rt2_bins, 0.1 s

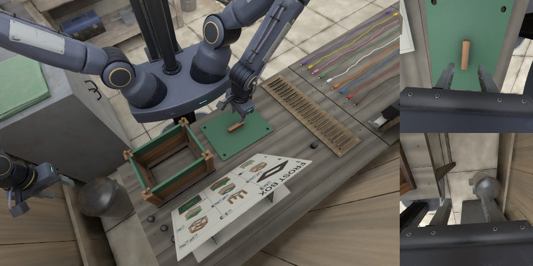R 340 -500 201, 0 0 -100, 17 -99 0, 56. L 295 158 115, -1 0 -100, -99 -14 1, 44. Base. Camera 646 -93 777, -46 11 -88, 39 92 -9

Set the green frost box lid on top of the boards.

0 128 128 128 128 128 128 124 128 128 121 128 128 128 152 128 128 128
